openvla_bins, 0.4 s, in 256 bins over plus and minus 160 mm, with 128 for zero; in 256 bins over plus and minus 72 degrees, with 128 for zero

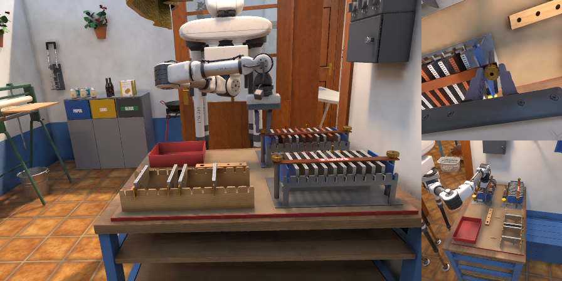R 184 -40 981, 5 96 28, -99 2 12, 26. Base. Camera 391, -5 -96 -29

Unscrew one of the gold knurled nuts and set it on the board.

128 128 128 123 41 103 0 128 128 128
